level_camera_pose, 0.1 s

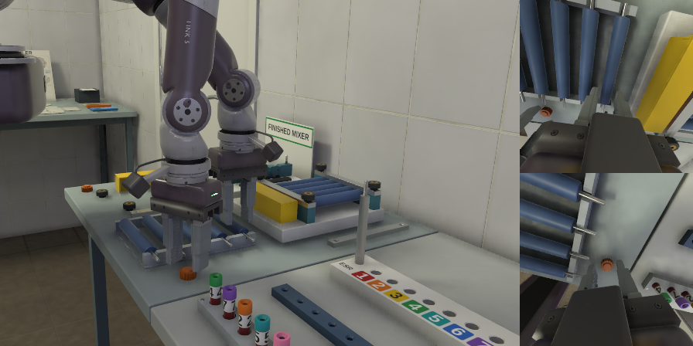R -100 308 660, 0 100 0, 88 0 -48, 37. L -34 292 811, 0 100 -1, 85 0 52, 31. Base. Camera 339, 1 25 97, 100 -3 0
R475577415500600500588500452037 L492573453500600499585500552031 B500500500

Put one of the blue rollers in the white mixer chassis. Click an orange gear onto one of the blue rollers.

R475580415500600500588500452037 L492577453
